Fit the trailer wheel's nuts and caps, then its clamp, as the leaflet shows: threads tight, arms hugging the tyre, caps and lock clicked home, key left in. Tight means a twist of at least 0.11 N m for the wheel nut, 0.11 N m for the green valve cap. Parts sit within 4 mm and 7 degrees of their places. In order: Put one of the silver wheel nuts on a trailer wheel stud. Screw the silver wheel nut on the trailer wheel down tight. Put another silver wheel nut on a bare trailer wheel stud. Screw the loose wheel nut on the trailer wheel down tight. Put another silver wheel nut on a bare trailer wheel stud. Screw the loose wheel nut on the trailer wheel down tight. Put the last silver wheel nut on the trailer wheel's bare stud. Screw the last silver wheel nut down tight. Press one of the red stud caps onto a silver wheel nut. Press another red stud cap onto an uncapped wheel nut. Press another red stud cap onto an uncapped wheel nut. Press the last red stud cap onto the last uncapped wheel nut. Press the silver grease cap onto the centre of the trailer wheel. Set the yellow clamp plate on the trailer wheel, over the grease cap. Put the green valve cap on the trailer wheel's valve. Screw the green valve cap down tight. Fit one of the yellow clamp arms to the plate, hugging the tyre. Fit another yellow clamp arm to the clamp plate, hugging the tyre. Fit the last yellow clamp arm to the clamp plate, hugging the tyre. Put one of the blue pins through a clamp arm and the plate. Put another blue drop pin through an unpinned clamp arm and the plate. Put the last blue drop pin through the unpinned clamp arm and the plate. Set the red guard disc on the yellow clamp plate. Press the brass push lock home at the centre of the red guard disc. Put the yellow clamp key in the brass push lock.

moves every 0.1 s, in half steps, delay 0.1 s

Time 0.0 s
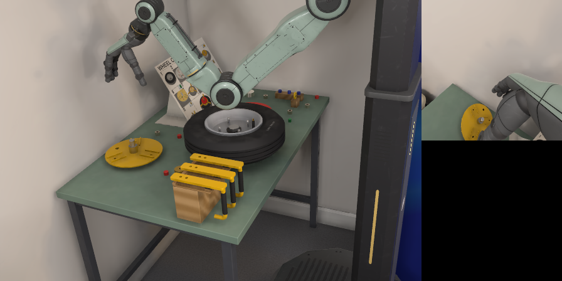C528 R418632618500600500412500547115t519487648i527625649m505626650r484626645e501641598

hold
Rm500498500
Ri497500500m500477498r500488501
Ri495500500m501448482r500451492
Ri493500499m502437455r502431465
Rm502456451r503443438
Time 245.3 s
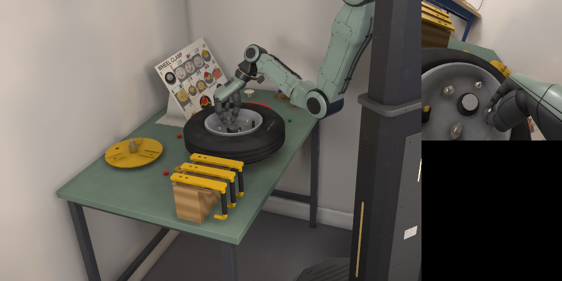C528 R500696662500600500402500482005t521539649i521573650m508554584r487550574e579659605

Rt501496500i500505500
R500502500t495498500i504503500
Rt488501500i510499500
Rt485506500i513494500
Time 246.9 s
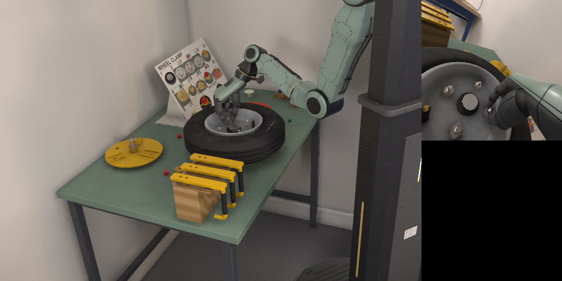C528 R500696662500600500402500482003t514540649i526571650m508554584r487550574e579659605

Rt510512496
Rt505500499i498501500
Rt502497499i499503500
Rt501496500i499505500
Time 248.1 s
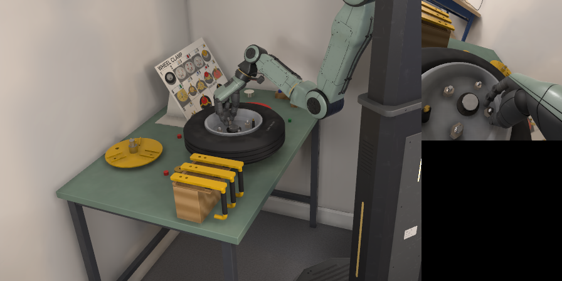C528 R500696662500600500402500482000t506544649i536568650m508554584r487550574e579659605

Rt510507499i496494498
Rt510506499
Rt511507498i496494497
Rt511508498i495494497
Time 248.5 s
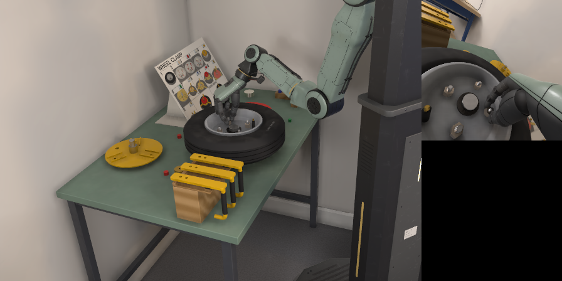C528 R500696662500600500402500482000t509544649i532567650m508554584r487550574e579659605

Rt512508497i494494497
Rt512509497i494492497
Rt512511496i495491496
Rt510512496
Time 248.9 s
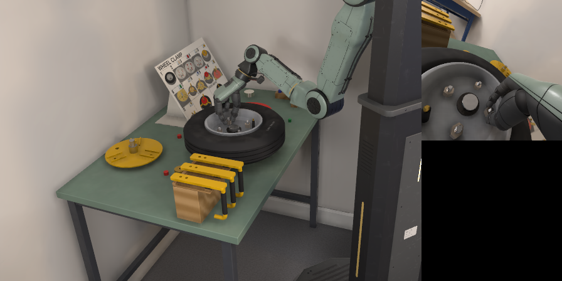C528 R500696662500600500402500482004t516540649i525571650m508554584r487550574e579659605

Rt508513496i499490497
Rt503499499i499502500
Rt502496500i499505500
Rt499496500i500504500
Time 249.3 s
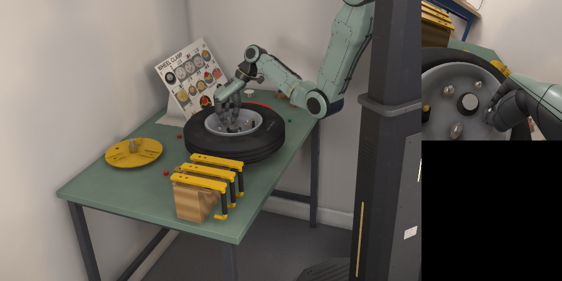C528 R500696662500600500402500482005t522539649i521573650m508554584r487550574e579659605

Rt493498500i505502500
Rt487502500i511498500
Rt485506500i514494500
Rt490508500i510493500
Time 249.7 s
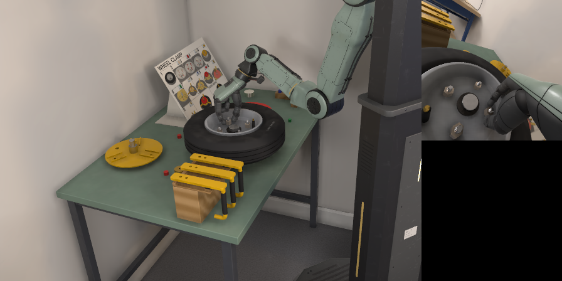C528 R500696662500600500402500482010t515536649i527576650m508554584r487550574e579659605

Rt498509500i503492499
Rt506510499i496490498
Rt509511498i494489497
Rt510507499i495493498
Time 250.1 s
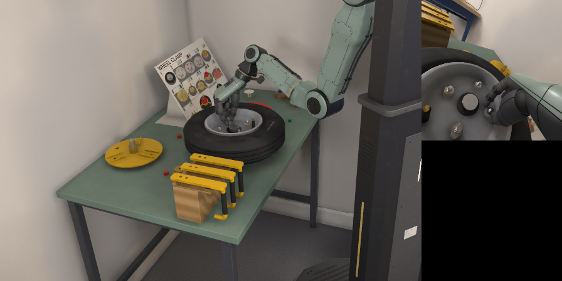C528 R500696662500600500402500482000t507545649i534566650m508554584r487550574e579659605

Rt510506499i496494498
Rt511507498i496494497
Rt511508498i496494497
Rt511509497i495494496
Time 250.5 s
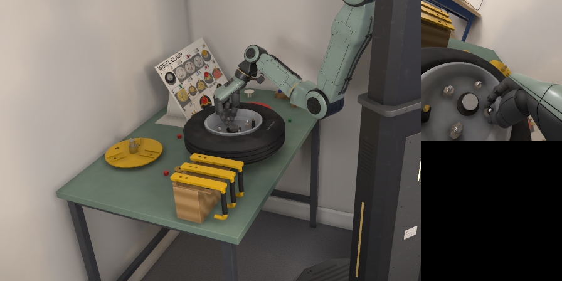C528 R500696662500600500402500482000t510543649i531568650m508554584r487550574e579659605

Rt512509497i495493497
Rt512510497i495492497
Rt511511497i496490497
Rt509512496
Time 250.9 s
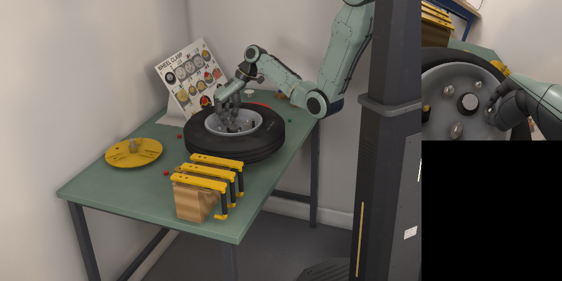C528 R500696662500600500402500482004t516540649i525572650m508554584r487550574e579659605

Rt504500500i498501500
Rt502497500i499504500
Rt501496500i499505500
Rt497497499i503503499
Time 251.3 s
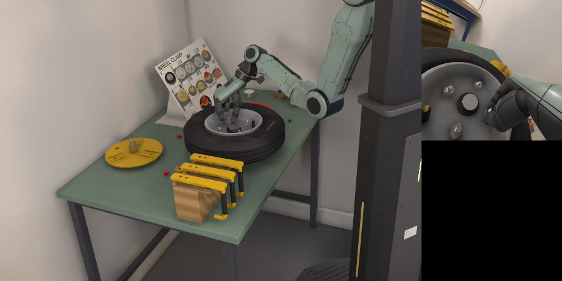C528 R500696662500600500402500482008t522537649i521575650m508554584r487550574e579659605

Rt490500499i509500499
Rt485505500i513495500
Rt486508500i512493500
Rt494509500i505492500
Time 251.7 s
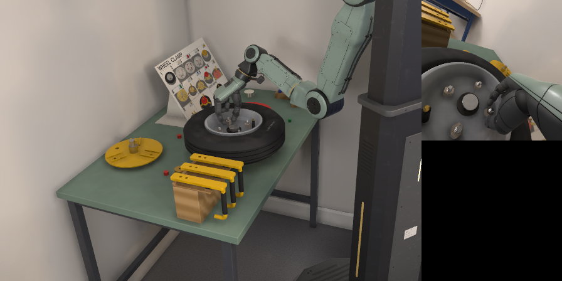C528 R500696662500600500402500482007t509538649i533574650m508554584r487550574e579659605

Rt503510499i498491498
Rt509511499i495489498
Rt511507499i495492498
Ri496494498
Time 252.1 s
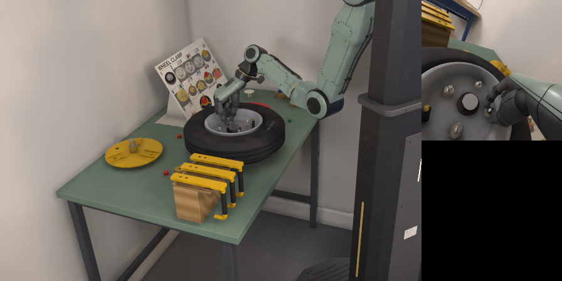C528 R500696662500600500402500482000t507545649i534566649m508554584r487550574e579659605

Rt510507499
Rt511507498i496494497
Rt512508498i495494497
Rt512508497i494493497
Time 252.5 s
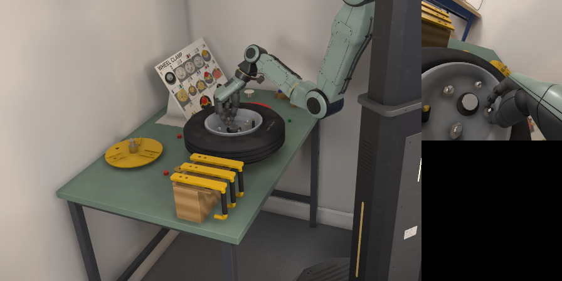C528 R500696662500600500402500482000t509543649i531568650m508554584r487550574e579659605

Rt512510497i495492497
Rt511511496i495491496
Rt510512496
Rt505500500i497501500
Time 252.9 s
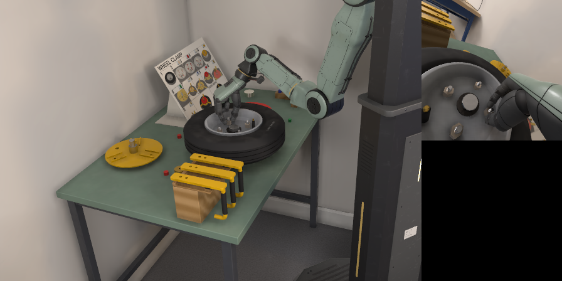C528 R500696662500600500402500482004t518539649i522572650m508554584r487550574e579659605

Rt503498500i499503500
Rt502496500i500505500
Rt499497500i501503500
Rt493499500i507501500
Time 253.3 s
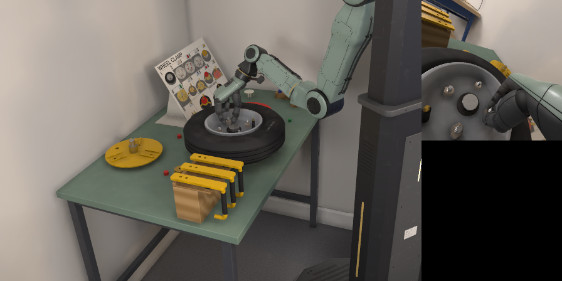C528 R500696662500600500402500482008t522537649i521575650m508554584r487550574e579659605

Rt487503500i512497500
Rt485507500i513494500
Rt491508499i508493499
Rt499509499i501492499
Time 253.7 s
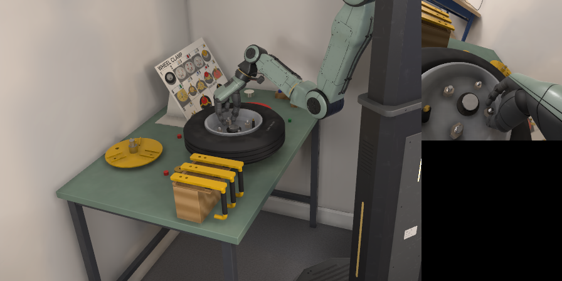C528 R500696662500600500402500482004t507540649i535573650m508554584r487550574e579659605

Rt507511499i496490498
Rt509511498i494489497
Rt510507499i496494498
Rt510506499i496494498
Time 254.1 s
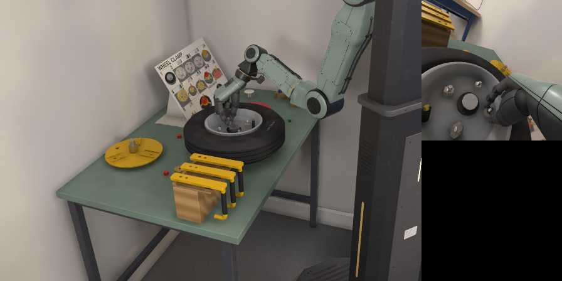C528 R500696662500600500402500482000t507545649i533566650m508554584r487550574e579659605

Rt511507499i496494498
Rt511508498i495494497
Rt512508497i495493496
Rt512509496i495493496
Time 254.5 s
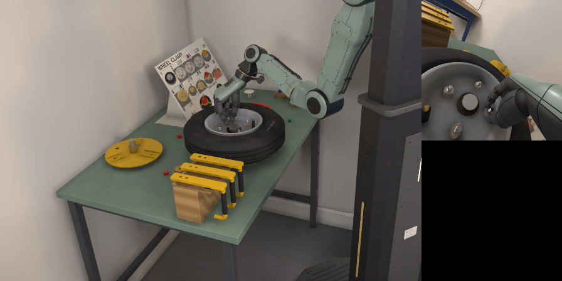C528 R500696662500600500402500482000t510542649i530569650m508554584r487550574e579659605

Rt511511497i495491497
Rt510512497
Rt509512496i498490497
Rt504499500i498502500
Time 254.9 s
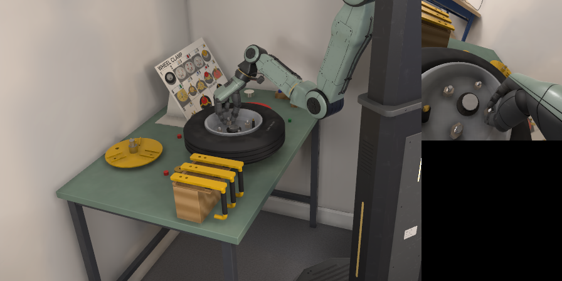C528 R500696662500600500402500482005t519539649i522572650m508554584r487550574e579659605

Rt503496500i499505500
Rt501496500
Rt495498500i504503500
Rt488502500i510499500
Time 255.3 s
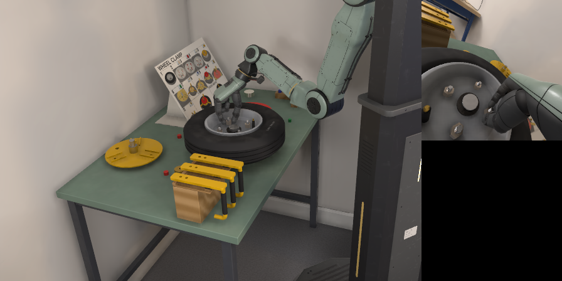C528 R500696662500600500402500482010t522536649i521576650m508554584r487550574e579659605

Rt485506500i514495500
Rt488507499i512493499
Rt496508499i504492499
Rt504510499i497490498
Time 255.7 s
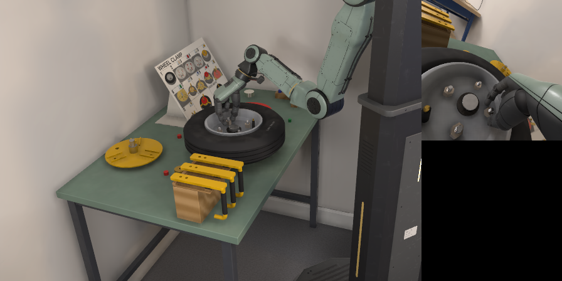C528 R500696662500600500402500482004t506540649i536572650m508554584r487550574e579659605

Rt509511499i494488497
Rt510508499i495493498
Rt510507499
Rt511507499i496494498
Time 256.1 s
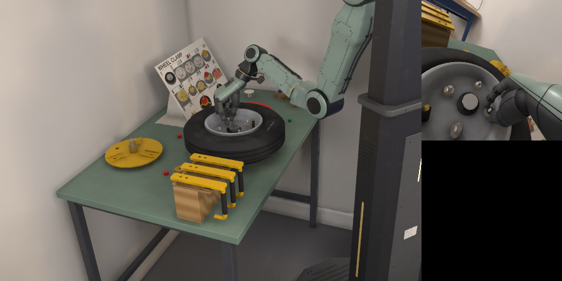C528 R500696662500600500402500482000t508545649i533566650m508554584r487550574e579659605

Rt511507498i495494497
Rt512508498i495494497
Rt512509497i494493497
Rt512510497i495492497
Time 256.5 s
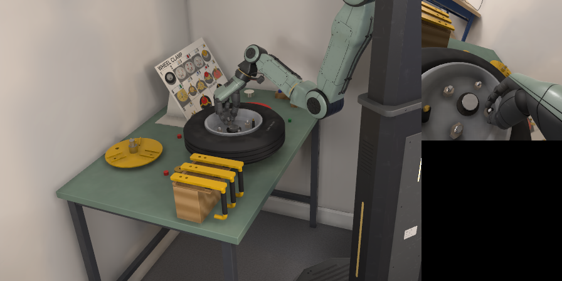C528 R500696662500600500402500482002t512541649i528570650m508554584r487550574e579659605

Rt511511496i495491496
Rt510512496i498490497
Rt504500499i498501500
Rt502498500i499504500
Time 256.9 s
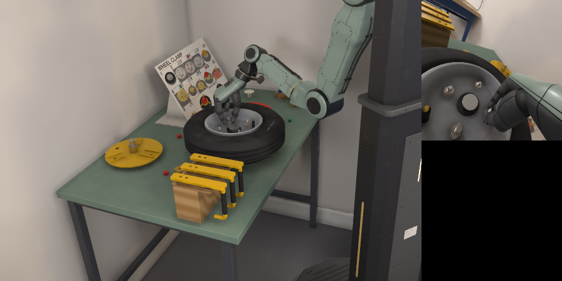C528 R500696662500600500402500482005t521539649i521573650m508554584r487550574e579659605

Rt501496500i499505500
Rt498497500i502503500
Rt491499500i508500500
Rt486504500i513496500
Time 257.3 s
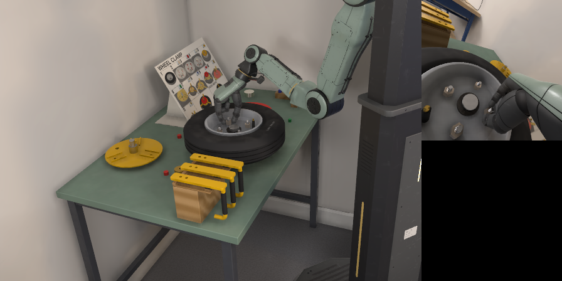C528 R500696662500600500402500482011t520535649i522577650m508554584r487550574e579659605

Rt486508500i513493500
Rt493508499i507493499
Rt501509499i499491498
Rt508511499i495489498
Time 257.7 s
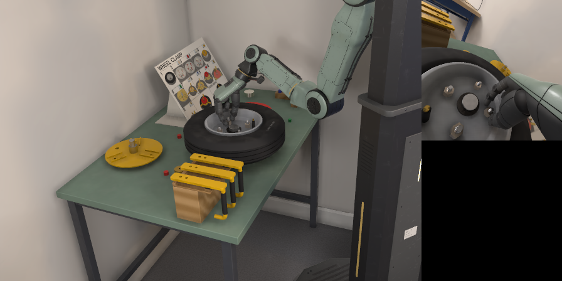C528 R500696662500600500402500482000t506543649i536569650m508554584r487550574e579659605

Rt509511498i494490497
Rt510507499i496494498
R499502498t510507499
Rt511507498i496494497
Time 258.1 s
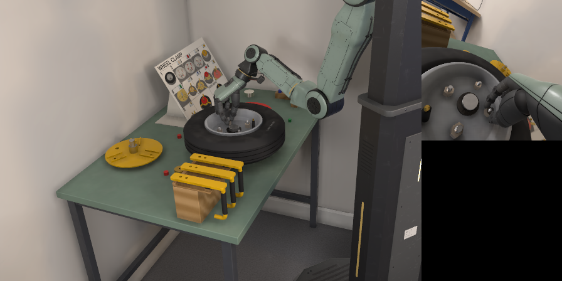C528 R500696662500600500402500482000t508545649i532566650m508554584r487550574e579659605

Rt511508498i495494497
Rt512508497i494494497
Rt512509497i494493497
Rt512511497
